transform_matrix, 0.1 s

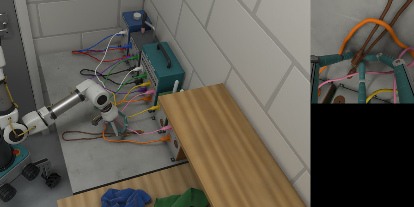R 365 -595 19, 28 -29 -92, 72 69 0, 23, tips 0 -29 199, 14 8 202, -7 4 200. Base. Camera -438 -1157 1372, 59 30 -75, 58 -81 13
matrix: -0.632 0.723 0.277 0.365 0.662 0.691 -0.292 -0.595 -0.403 -0.001 -0.915 0.019; gripper: 0.023; thumb: 0.000 -0.029 0.199; index: 0.014 0.008 0.202; middle: -0.007 0.004 0.200
base: 0.000 0.000 0.000

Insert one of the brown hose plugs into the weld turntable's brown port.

matrix: -0.633 0.723 0.277 0.359 0.662 0.691 -0.292 -0.600 -0.402 -0.002 -0.915 0.020; gripper: 0.020; thumb: 0.000 -0.030 0.199; index: 0.009 0.004 0.201
